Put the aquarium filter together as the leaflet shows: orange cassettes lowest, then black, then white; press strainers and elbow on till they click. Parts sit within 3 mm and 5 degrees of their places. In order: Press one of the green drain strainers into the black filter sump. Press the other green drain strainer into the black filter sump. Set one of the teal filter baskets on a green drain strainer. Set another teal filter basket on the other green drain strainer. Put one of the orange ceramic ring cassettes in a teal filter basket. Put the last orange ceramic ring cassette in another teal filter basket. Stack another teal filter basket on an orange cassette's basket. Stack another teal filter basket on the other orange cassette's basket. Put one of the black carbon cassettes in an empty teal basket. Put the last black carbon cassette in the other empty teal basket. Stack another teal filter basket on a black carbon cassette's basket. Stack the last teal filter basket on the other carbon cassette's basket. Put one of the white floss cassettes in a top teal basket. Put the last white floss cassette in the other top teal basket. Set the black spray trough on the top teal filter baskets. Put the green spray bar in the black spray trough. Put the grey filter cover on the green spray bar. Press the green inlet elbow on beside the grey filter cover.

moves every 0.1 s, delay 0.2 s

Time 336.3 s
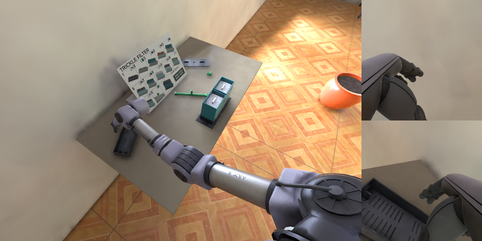C557 R430683350500600500401500516095t515492624i525601626m505602626r489540566l473538560e508627289 L368628218465593505583534455096t515512623i526395624m505394625r484394622l460398603e443646158 E454557

R501516500500499500500i500499500m500501500
R501520500t500507501m500498500l500500499
R500518500t500501500i500504499l500499500
R500514500t500499500i500503499
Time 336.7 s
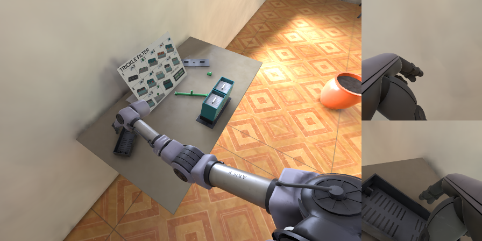C557 R431687350500600500401500515091t515494624i525597627m505602625r489540566l473538560e508627289 L368628218465593505583534455096t515512623i526395624m505394625r484394622l460398603e443645158 E454557

R500509500i500502499
hold
Rl500501500
hold
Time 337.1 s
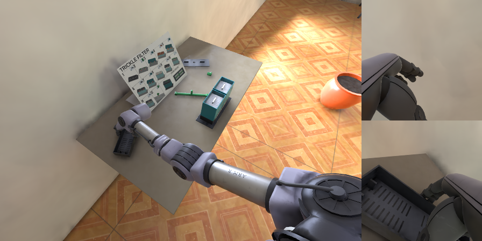C557 R431692350500600500401500515091t515494624i525599626m505600625r489540566l473537560e507625291 L368628218465593505583534455096t515512623i526395624m505394625r484394622l460398603e443646158 E454557

hold
hold
hold
R500500499
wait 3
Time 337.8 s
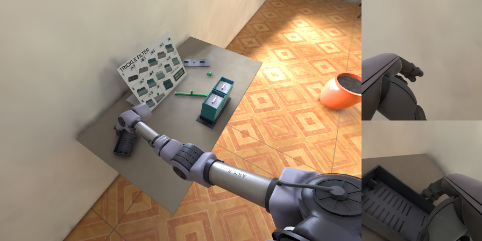C557 R431692350500600500401500515091t515494624i525599626m505600625r489540566l473538560e507625291 L368628218465593505583534455096t515512623i526395624m505394625r484394622l460398603e443646158 E454557

Rt500502500m500499500
Rt500505500i500496500m500495500
Rt500505500
Rt500505500m500495500
Rt500505500i500497500m500495500
Rt500505500m500495500
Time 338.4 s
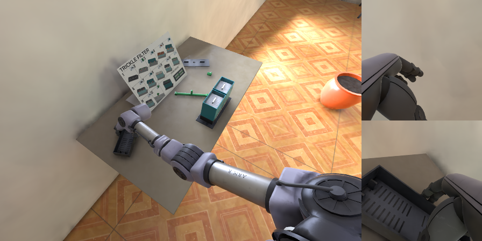C557 R431692350500600500401500515080t515500624i525595626m505595625r489540566l473538560e507625290 L368628218465593505583534455096t515512623i526395624m505394625r484394622l460398603e443645158 E454557

Rt500499500i500497500m500501500
Rt500505501i500501500m500498500
Rt501515501i500496501m500493500r500500498l500500498
Rt501525499i499491501m500488499r500500497
R500499500t501526499i499488501m500487499r500500497l500500497
R503494500m500486499r500500497
R506486499r500500497l500500498
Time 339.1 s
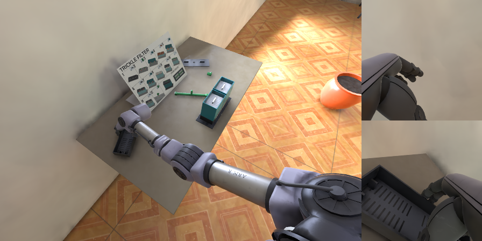C557 R431692350500600500401500515076t515503625i525594626m505593625r489540565l473538559e507625290 L368628218465593505583534455096t515512623i526395624m505394625r484394622l460398603e443645158 E454557

R511476499r500500497l500500498
R515467498r500501497l500500498
R517463498
R516464498499500500500r500501498l500501498
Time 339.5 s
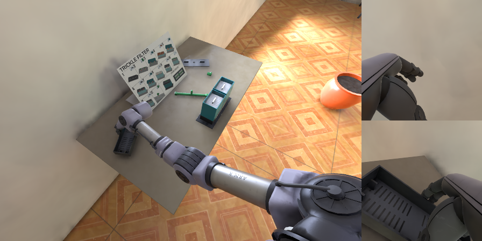C557 R433687350500600500401500515075t515504625i525594626m505593625r489540560l473538555e510629288 L368628218465593505583534455096t515512623i526395624m505394625r484394622l460398603e443645158 E454557

R514468499
R511474499r500501498l500501498
R508482499
R505489499
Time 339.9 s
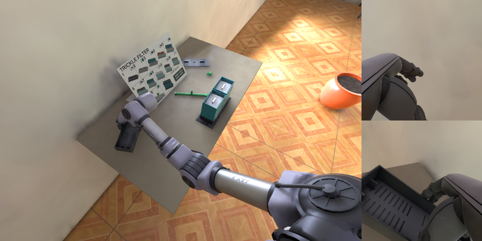C557 R439674349500600500401500515074t515504625i525593626m505593625r488541558l473539553e514634286 L368628218465593505583534455096t515512623i526395624m505394625r484394622l460398603e443645158 E454557

R502495500r500501499l500501499
hold
hold
hold
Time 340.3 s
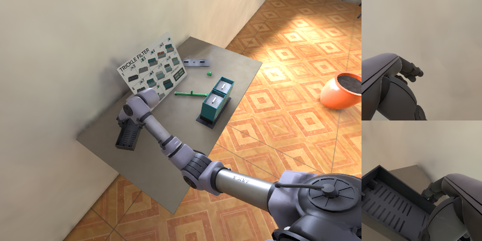C557 R442667348500600500401500515074t515504625i525593626m505593625r488542556l472539552e515635286 L368628218465593505583534455096t515512623i526395624m505394625r484394622l460398603e443645158 E454557

B500499499
B506496489
B515491471
B525485454
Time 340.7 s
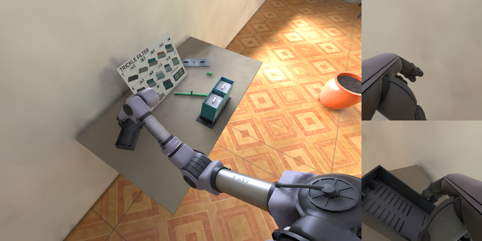C557 R442667348500600500401500515074t515504625i525593626m505593625r488543555l472540551e515635286 L368628218465593505583534455096t515512623i526395624m505394625r484394622l460398603e443645158 E454557

R500497505 B530481445
B529482447
B523486458
Rt503524499 B512493477
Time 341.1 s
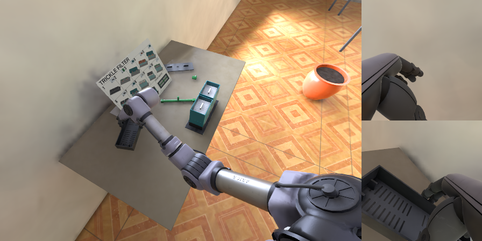C557 R442667349500600500401500515074t514504625i525593626m505593625r488543555l472540551e514635284 L368628218464593505583534455096t515512623i526395624m505394625r484394622l460398603e445646154 E454557

hold
hold
hold
hold
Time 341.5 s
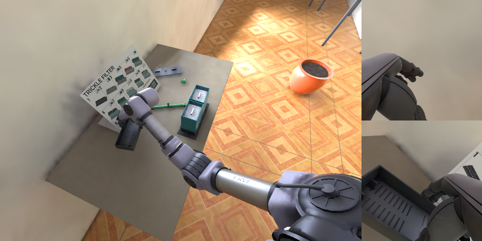C557 R442667349500600500401500515075t515504625i525593626m505593626r488543555l472540551e515635286 L368628218465593505583534455096t515512623i526395624m505394625r484394622l460398603e443646158 E454557

hold
hold
hold
Rt501524499
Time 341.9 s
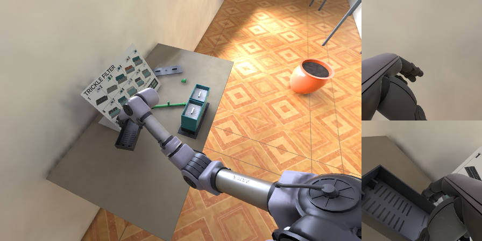C557 R442667348500600500401500515075t516504625i525593626m505593626r488543555l472540551e515635286 L368628218465593505583534455096t515512623i526395624m505394625r484394622l460398603e443646158 E454557

hold
hold
R507497503
R515493507500501500500
R527488512500502500500
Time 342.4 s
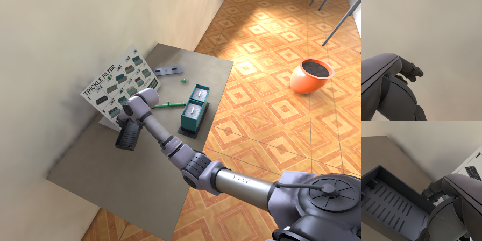C557 R442667348500600500401500515074t515504625i525593626m505593626r488543555l472540551e515635286 L368628218465593505583534455096t515512623i526395624m505394625r484394622l460398603e443645158 E454557

R536485515500503500500
R544481520500503500500
R549480522500504500500t500524499
R551478523499504500500
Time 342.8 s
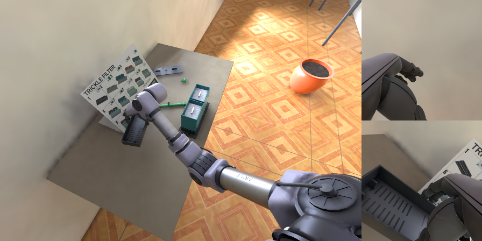C557 R452663353500600500402500518074t515504625i525593626m505593626r488543555l472540551e522638289 L368628218465593505583534455096t515512623i526395624m505394625r484394622l460398603e443645158 E454557

R551479522499504500500
R550480522500504500500
R552480523500505499500
R551481523499505499500
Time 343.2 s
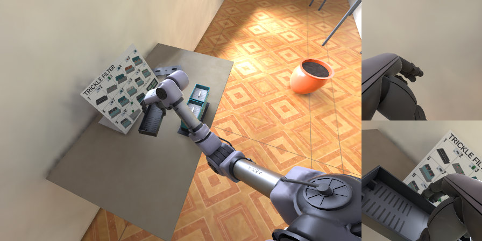C557 R473654362500600500403500523074t514504625i525593626m505593626r488543555l472540551e540639299 L368628218465593505583534455096t515512623i526395624m505394625r484394622l460398603e443645158 E454557

R551481523499504500500
R552483523500504500500
R552485522500505500500t502524499
R549490521500505500500
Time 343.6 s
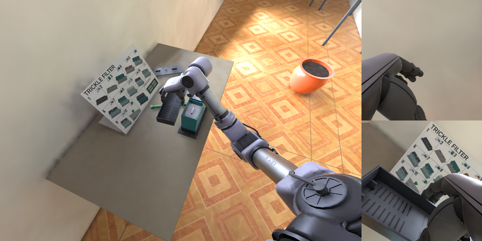C557 R495646371500600500404500529074t514504625i525593626m505593626r488543555l472540551e563634310 L368628218465593505583534455096t515512623i526395624m505394625r484394622l460398603e443645158 E454557

R544497520499504500500
R533507515
R522515510500502500500
R511517504
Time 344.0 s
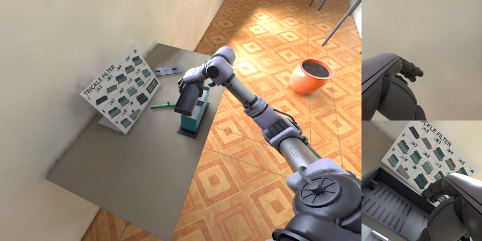C557 R515642380500600499406501535074t514504625i525593626m505593626r488543555l472540551e588621316 L368628218465593505583534455096t515512623i526395624m505394625r484394622l460398603e443645158 E454557

R504513501
R501506501t503524499
hold
R500500500
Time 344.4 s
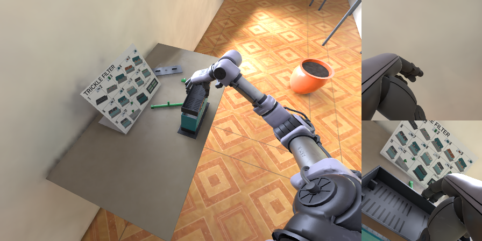C557 R521648383500600499407501537074t514504625i525593626m505593626r488543555l472540551e594619315 L368628218465593505583534455096t515512623i526395624m505394625r484394622l460398603e443645158 E454557

hold
hold
R500503500
R500507501500500501500
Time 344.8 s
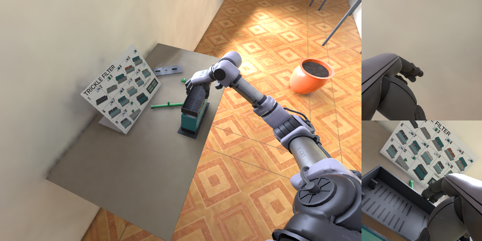C557 R521649383500600499407501537075t515503625i525593626m505593626r488543555l472540551e594619315 L368628218465593505583534455096t515512623i526395624m505394625r484394622l460398603e443645158 E454557

R499509500
R499508500
R500506500
R500505501
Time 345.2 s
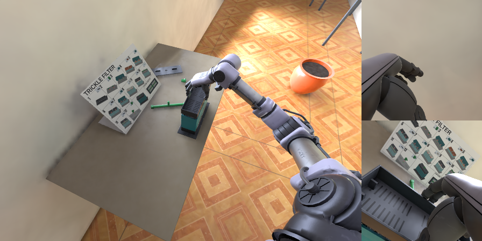C557 R521652383500600499407500537075t515503625i525593626m505593626r488543555l472540551e594620314 L368628218465593505583534455096t515512623i526395624m505394625r484394622l460398603e443645158 E454557

R500505500
R500504500
hold
R500501500
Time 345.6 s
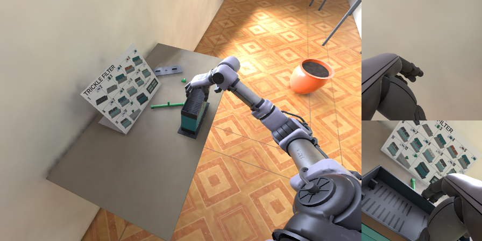C557 R521654383500600499407500537075t515503625i525593626m505593626r488543555l472540551e593622313 L368628218465593505583534455096t515512623i526395624m505394625r484394622l460398603e443646158 E454557

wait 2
Rt500512500i500494501m500493500
Rt501500500i500499500m500499500
R500500500t500499500i500501500m500501500
hold
Rt500500501i500501500m500501500
Ri500501500m500501500
Rt500495500i500505500m500505500r500500501
R500499500t500493499i501506500m500506500r500498505l500499504
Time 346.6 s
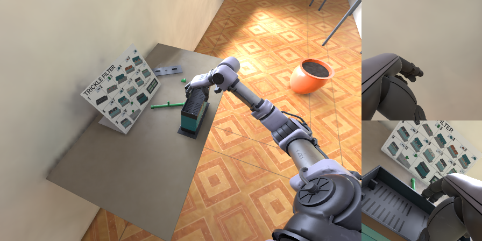C557 R521654383500600499407500537079t515501625i525595626m505595626r488543555l472540551e593622313 L368628218465593505583534455096t515512623i526395624m505394625r484394622l460398603e443646158 E454557

R500493500i500505499r500499505
R500485500t500496500i500501500r500499505l500499505
R500481501r500499505l500499504
R500481501r500499505l500499504
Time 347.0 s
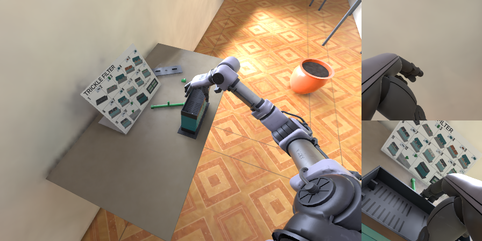C557 R521654383500600499407500537090t515495625i525601626m505600626r488542558l472539553e593621313 L368628218465593505583534455096t515512623i526395624m505394625r484394622l460398603e443645158 E454557

R500488500
Rr500499502
hold
hold
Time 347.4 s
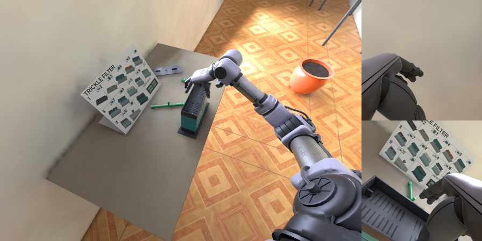C557 R521647383500600499407500537093t515493624i525601626m505601626r489541565l473538559e594618315 L368628218465593505583534455096t515512623i526395624m505394625r484394622l460398603e443645158 E454557

R497493501500501500500t500502500i500501500m500499500
R493486504500504500500t500505500i500498500m500495500
R484485509500509500500t500508500i499494500m500492500
R474489514500513500500t500510500i499492499m500490500
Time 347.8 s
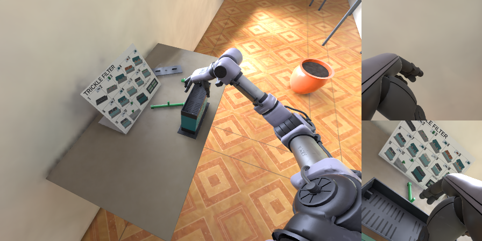C557 R520645383500600499408500538091t515494625i525601626m505600626r489540566l473538559e594618315 L368628218465593505583534455096t515512623i526395624m505394625r484394622l460398603e443645158 E454557

R465493518500517500500t500510500m500490500
R460497520501520499500t500510500i500495499m500490500
R459503521501521499500t500511500i499493500m500489500
R459508520500521499500t500510500i499491500m500489500
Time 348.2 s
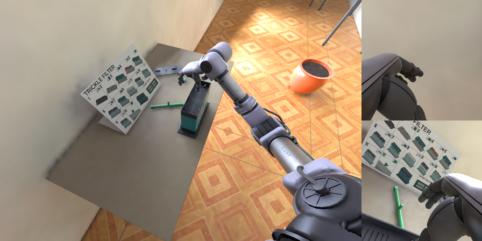C557 R509640389499600499417500556068t515506625i525591625m505588626r489540566l473538559e576624317 L368628218464593505583534455096t515512623i526395624m505394625r484394622l460398603e443646158 E454557

R460514520500520499500t500510500i499490500m500489500
R463521518501520499500t500509500i499490500m500489500
R469530515501521499500t500509500i499489500m500494500
R476537512501521499500t500503500i499489500m500495500
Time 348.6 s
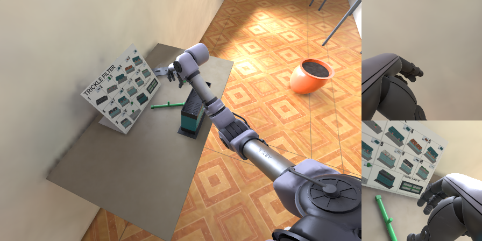C557 R493644398499600498437501577043t515519625i523580625m505573626r489540566l473538559e548627315 L368628218464593505583534455096t515512623i526395624m505394625r484394622l460398603e443646158 E454557

R483542509502521499500t500503500i500495500
R488544506502520499500t500500499m500499500
R493542503501519500500t500506499i500498500m500497499r500500499
R496540502501517500500t500501500m500500499r500501500
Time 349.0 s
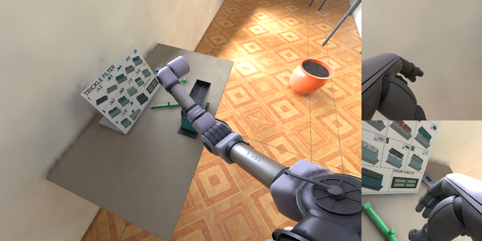C557 R484659402500600499462501593028t515525625i522569626m505567626r489540566l473538559e532626311 L368628218464593505583534455096t515512623i526395624m505394625r484394622l460398603e443646158 E454557

R498534501501514499500t500502500m500499500
R498528500501510499500t500499501m500501501
R499521500501507500500t500499500m500501500
R500516499r500499500
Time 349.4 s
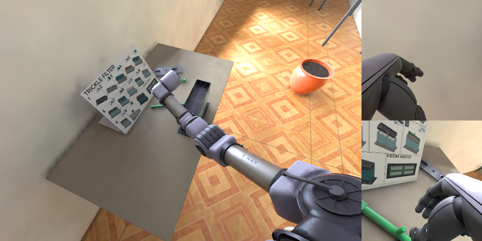C557 R482674403500600499484501599024t515527624i522567626m505566625r489541566l473538559e526625308 L368628218464593505583534455096t515512623i526395624m505394625r484394622l460398603e443646158 E454557

R501508500500502500500
R501503500
hold
hold
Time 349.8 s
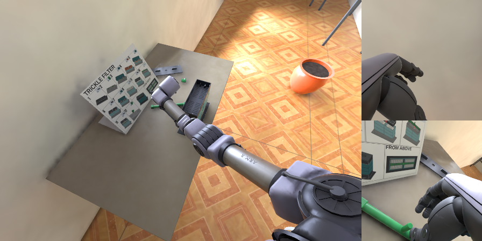C557 R482680403500600500489500599026t515526624i522567626m505567625r489540566l473538559e524624308 L368628218465593505583534455096t515512623i526395624m505394625r484394622l460398603e443645158 E454557

R500508500t500501500i500498500m500499500
R500516500t500503500
R500520499t500509498i500495499m500496499r500501498l500500499
R500518499t499500500i500499500m500501500r500501500l500499500
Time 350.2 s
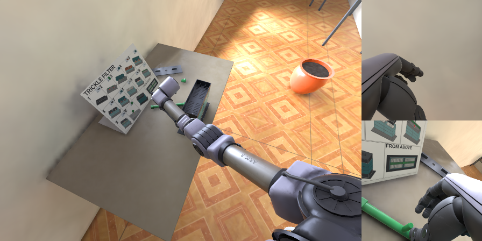C557 R482682403501600500489500599024t515527624i522566626m505567625r489540566l473538559e524624308 L368628218465593505583534455096t515512623i526395624m505394625r484394622l460398603e443645158 E454557

R500514500t500505499i500497499m500498499r500500499l500500499
R500509500t500497501i500501500m500500501r500500501l500500501
hold
R500501500r500500501
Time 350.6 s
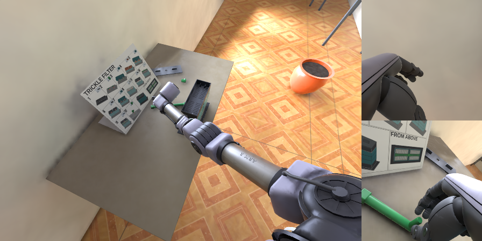C557 R482689403501600500489501599017t515532623i522563625m505565624r489540565l473538559e522622309 L368628218465593505583534455096t515512623i526395624m505394625r484394622l460398603e443646158 E454557

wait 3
Ri500501500
Rt500503500i500498500m500496500
Rt500505500i500496500m500495500
Rm500495500
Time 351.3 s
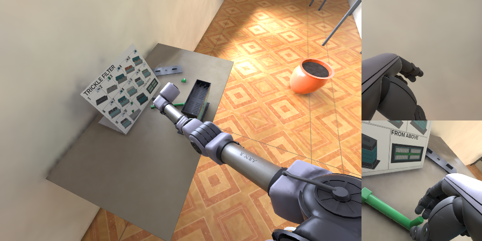C557 R482689403500600500489500599020t515529624i522565625m505565625r489540566l473538560e522621309 L368628218465593505583534455096t515512623i526395624m505394625r484394622l460398603e443646158 E454557

Rt500504500i500496500m500495500
Rt500504500i500496500m500495500
Rt500504500i500496500m500494500
Rt500501500i500495500m500494500
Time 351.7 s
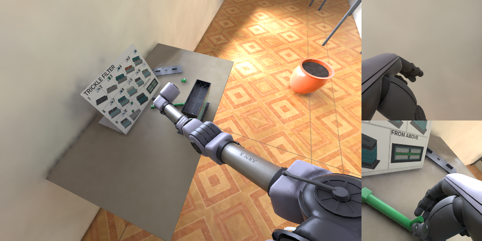C557 R482689403500600500489500599009t515535624i522560625m505558626r489540566l473538560e522621309 L368628218465593505583534455096t515512623i526395624m505394625r484394622l460398603e443645158 E454557

Rt501506498i500497499m500497498
Rt502520492i499492496m500493495r500500498l500500498
Rt504533485i499486494m500488492r500500497
R500496500t505534483i499482492m500486492r500500497l500500497
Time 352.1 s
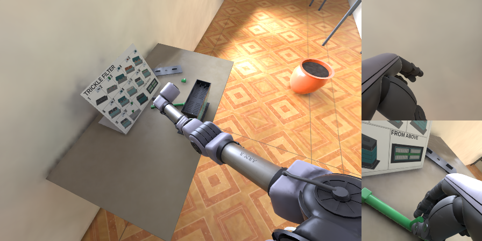C557 R482689403500600500489500599004t515536624i521557625m505553625r489540566l473538560e522621309 L368628218465593505583534455096t515512623i526395624m505394625r484394622l460398603e443645158 E454557

R500489500501499501500t505531484i498480491r500500497
R501479501501496501500i498476489m500491495r500500497l500500498
R501470500500493500500m500493496r500500497l500500498
R501460500500488500500i498475489m500493497r500500497l500500498
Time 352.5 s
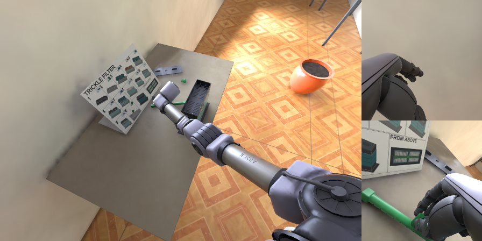C557 R482686403500600501488499599000t515542623i522560626m505547622r489540562l473538556e523623308 L368628218465593505583534455096t515512623i526395624m505394625r484394622l460398603e443645158 E454557

R501454499500484501500
R503452498500482501500t505530485r500501497l500501498
R505451498500481501500
R508452497500481501500
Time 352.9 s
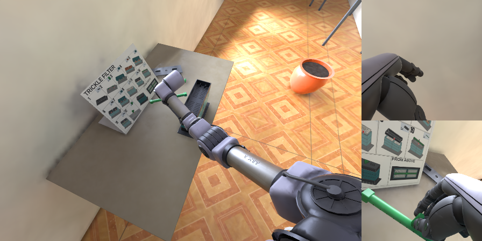C557 R483669403499600501470499595000t515542623i522560626m505547622r489540558l473538554e529627308 L368628218465593505583534455096t515512623i526395624m505394625r484394622l460398603e443645158 E454557

R511451495500480501500t505530484i498474488r500501499l500501498
R516455492500481501500
R522457489501481501500
R529464486501481501500
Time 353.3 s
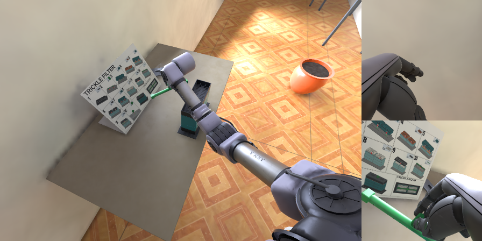C557 R486649401497600502445497583000t515542623i522560626m505547623r488542556l472539552e537627312 L368628218465593505583534455096t515512623i526395624m505394625r484394622l460398603e443645158 E454557

R536471483500480501500
R541481480500481501500i498473488m500494497r500501500l500501499
R543489479500481501500
R541496479500482501500
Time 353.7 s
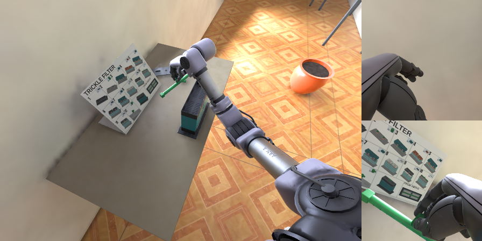C557 R499635395496600503424495565000t515542623i522560626m505547623r488542556l472540551e554626317 L368628218465593505583534455096t515512623i526395624m505394625r484394622l460398603e443645158 E454557

R537500481500484501500
R532504484499487501500
R525508488499491501500
R517510492499494501500
